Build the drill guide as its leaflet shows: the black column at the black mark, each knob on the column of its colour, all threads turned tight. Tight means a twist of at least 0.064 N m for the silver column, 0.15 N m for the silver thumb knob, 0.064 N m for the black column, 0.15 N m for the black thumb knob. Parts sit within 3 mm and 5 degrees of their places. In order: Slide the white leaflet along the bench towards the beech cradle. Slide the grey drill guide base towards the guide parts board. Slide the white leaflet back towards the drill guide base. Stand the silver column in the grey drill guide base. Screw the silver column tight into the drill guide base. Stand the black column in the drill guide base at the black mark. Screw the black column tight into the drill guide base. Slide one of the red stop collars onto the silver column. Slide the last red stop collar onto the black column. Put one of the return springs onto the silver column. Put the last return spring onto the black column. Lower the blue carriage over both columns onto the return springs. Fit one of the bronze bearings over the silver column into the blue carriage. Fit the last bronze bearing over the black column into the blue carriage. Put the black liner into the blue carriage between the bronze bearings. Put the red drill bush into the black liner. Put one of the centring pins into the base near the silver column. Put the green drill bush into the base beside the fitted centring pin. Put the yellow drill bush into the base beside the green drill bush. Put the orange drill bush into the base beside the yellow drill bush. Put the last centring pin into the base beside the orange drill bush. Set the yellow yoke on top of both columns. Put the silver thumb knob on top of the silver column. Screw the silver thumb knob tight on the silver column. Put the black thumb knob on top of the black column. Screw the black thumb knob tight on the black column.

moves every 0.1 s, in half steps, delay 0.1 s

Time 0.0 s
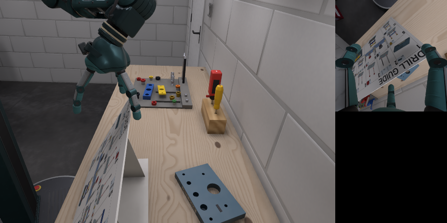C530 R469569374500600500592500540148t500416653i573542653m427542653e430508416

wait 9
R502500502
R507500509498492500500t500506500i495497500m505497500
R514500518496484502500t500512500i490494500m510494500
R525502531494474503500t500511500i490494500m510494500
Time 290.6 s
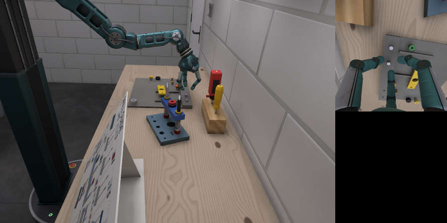C530 R528616510500600500403500525036t500473653i523513652m477513652e446555505

R500532525500484500500
R500520508
R500506502
hold
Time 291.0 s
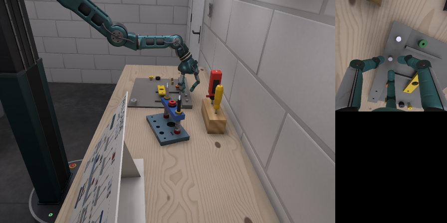C530 R528621515500600499401500514036t500473653i523513652m477513652e446555506

hold
hold
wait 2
R502506500500494500500t500505500i496498500m504498500
R502514500500490500500
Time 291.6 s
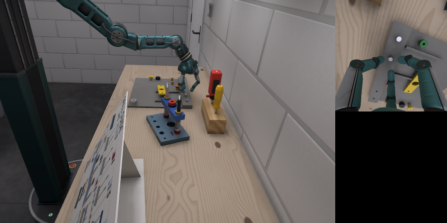C530 R528621515500600500401500514036t500473653i523513652m477513652e446555506

R502526500500488500500t500505500i496498500
R502532500500490500500t500501500i499499500m501500500
R500528500502494500500t500505498i495497498m505497498
R500520500t500502500i499499500m501499500
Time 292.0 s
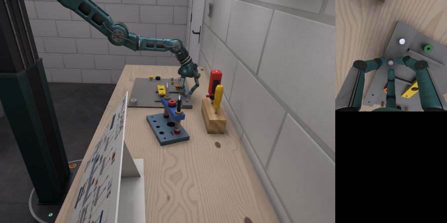C530 R528627515500600500400500506027t500478653i519511652m481511652e448553506

Rt500502499i497499499m502499499
R500502500t500505498i494496497m506496497
Rt500501500i499500500m500500501
Rt500503499i496498499m504498499
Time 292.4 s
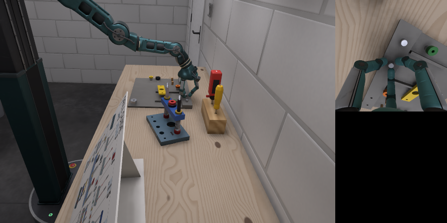C530 R529629515500600500400500506020t500482651i516509651m484509651e448552506

Rt500498502i503502503m497502503
Rt500502502i499499502m502499502
Rm502499501
Rt500504500i497498500m504498500
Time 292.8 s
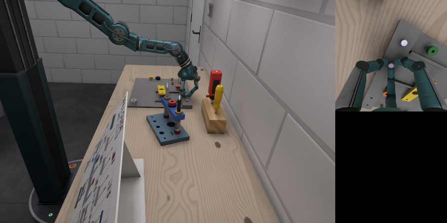C530 R529628515500600500400500506016t500484653i514508653m486508653e448552506

Rt500506500i495497500m505497500
Rt500506500
Rt500502499i498499499m502499499
Rt500505496i493496495m507496495
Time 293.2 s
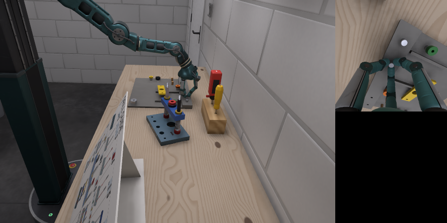C530 R529628515501600500400501506011t500487654i512507653m488507654e448552506

Rt500509494i488493492m513493492
Rt500511494i486492492m514492492
R500498500i487493493
R500488500t500510495
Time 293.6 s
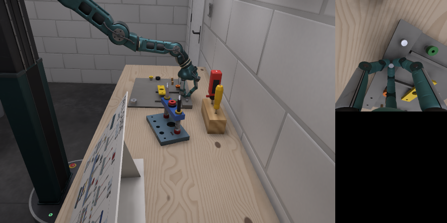C530 R529629515500600500400500506009t500488652i511506652m489506652e448553506

R500474500
R495464495500506500500
R487460487500514500500
R469468474500526500500
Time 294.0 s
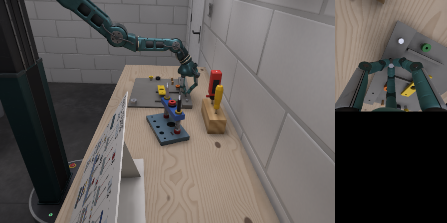C530 R527622514500600500401500510009t500488652i511506652m489506652e444556505

R454478464500538498500
R444484454500548498500
R439484449500554498500
R436486445498556499500
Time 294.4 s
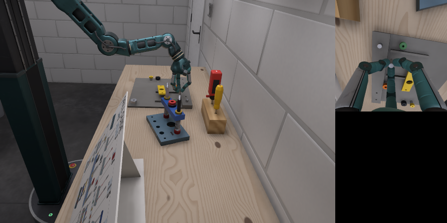C530 R516617505503600500410502543009t500488652i511506652m489506652e433566503

R434486446498558499500
R436484445500558500500
R436484445500558500500
R436484445498556499500
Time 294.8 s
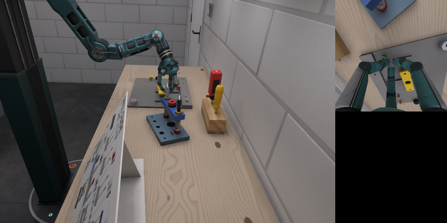C530 R503614494504600499432503573009t500488652i511506652m489506652e426571501

R438486445498556499500
R442490438500550500500
R450498430500540502500
R469512415501520506500
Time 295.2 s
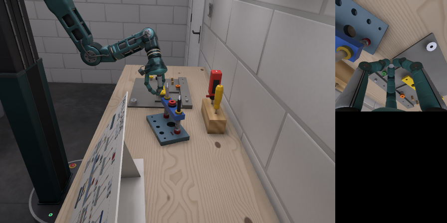C530 R490612481505600497464504593009t500488652i511506652m489506652e419575498

R488524408504500507500
R499526420503490505500
R505526441503488503500
R503528470
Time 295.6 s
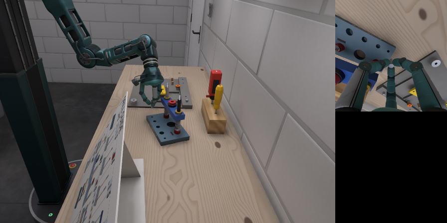C530 R488617463500600500464500593009t500488652i511506652m489506652e418575490

R500528492
R498520500
hold
hold
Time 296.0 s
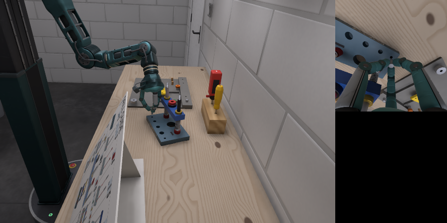C530 R488621462500600500463500593009t500488652i511506652m489506652e417575489

hold
hold
R500502502
R502506501
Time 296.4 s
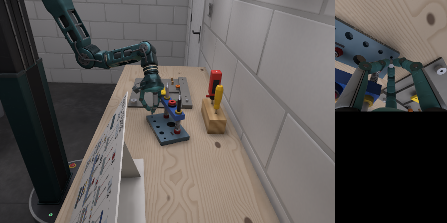C530 R488621461500600500463500593009t500488652i511506652m489506652e417575489

R502508500
R502508500500498500500
R500510500
R500510500
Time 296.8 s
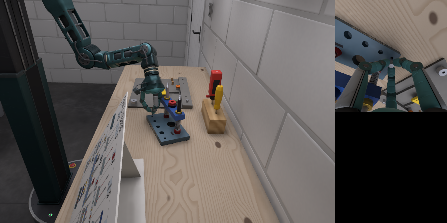C530 R488624462500600500462500593009t500488652i511506652m489506652e417575489

R500510500
R500510500
R500510500
R500510500
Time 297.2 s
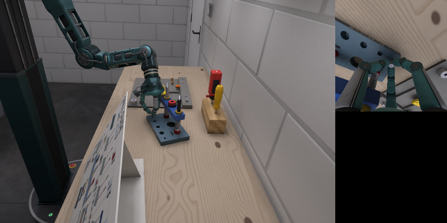C530 R488626462500600500462500593009t500488652i511506652m489506652e417575490

R500512500
R500510500
R500506500
hold
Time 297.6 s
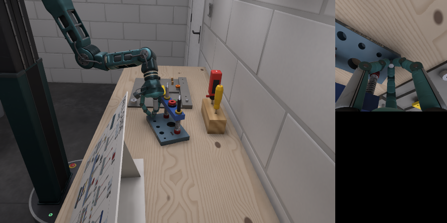C530 R488628462500600500462500593009t500488652i511506652m489506652e417575490

hold
R502502500t500507497i491494495m510494495
Rt500502499i497498498m503498498
Rt500499500i501500500m499500500
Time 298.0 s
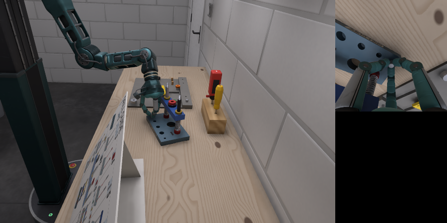C530 R488628462500600500462500593009t500487652i511506652m489506652e417575490

R500498500t500499500i501501500
Rt500498500i501501500m499501500
R500500500t500498500i502501500m498501500
Rt500495500i505503500m495503500
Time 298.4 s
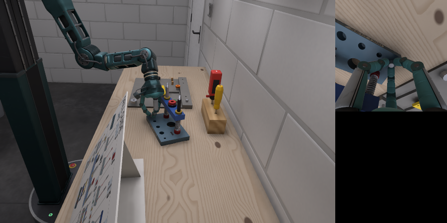C530 R488628462500600500462500593013t500485652i513508652m487507652e417575490

Rt500492500i507504500m493504500
Rm494504500
hold
Rt500498500
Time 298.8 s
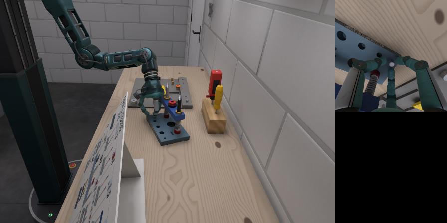C530 R488628462500600500462500593028t500477652i519511652m481511652e417575490

hold
R500498500
R500484500
R499468502
R497456515498502499500
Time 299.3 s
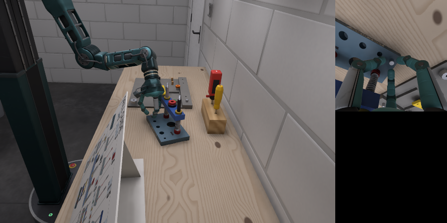C530 R488624462501600500462500593030t500476652i520512652m480512652e417575490

R495454532497502497500
R490470562494502493500
R488490589491500490500
R507502599493490489500
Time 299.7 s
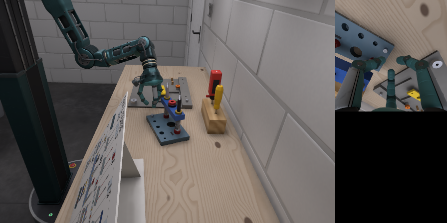C530 R487618471505600496464505593030t500476652i520512652m480512652e415576493

R533506595496478493500
R563508575500462500500
R585510556503452505500
R588512543508450506500
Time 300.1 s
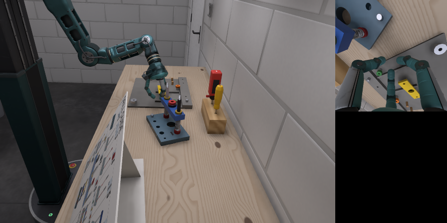C530 R496619490509599495445509583030t500476652i520512652m480512652e415576499

R580510534508454506500
R559506523505466503500
R539502515502478501500
R518500506502490500500
